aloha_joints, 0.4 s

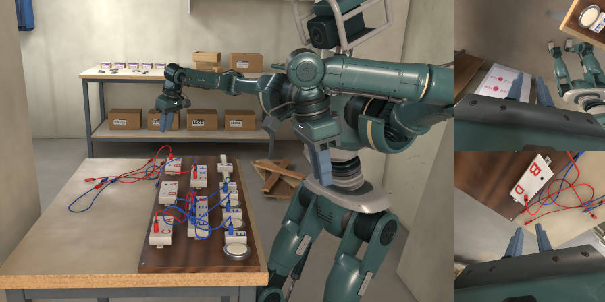R joints 128 100 -116 114 -105 100 78, 335 -522 1020, 10 -22 -97, 90 43 -1, 26. L joints 130 53 -117 93 -64 110 13, 412 332 1142, -24 11 -97, -39 -92 -1, 26. Torso joints 410. Base. Camera 976 848 1432, -53 -79 -31, -84 55 3
[2.271, 0.932, -2.040, 1.627, -1.116, 1.924, 0.227, 0.24, 2.234, 1.739, -2.033, 1.997, -1.835, 1.753, 1.353, 0.24, 0.410, 0.000, 0.000, 0.000]

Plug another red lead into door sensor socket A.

[2.271, 0.932, -2.040, 1.627, -1.116, 1.924, 0.227, 0.24, 2.155, 1.651, -2.054, 1.939, -1.997, 1.774, 1.729, 0.24, 0.410, 0.000, 0.000, 0.000]
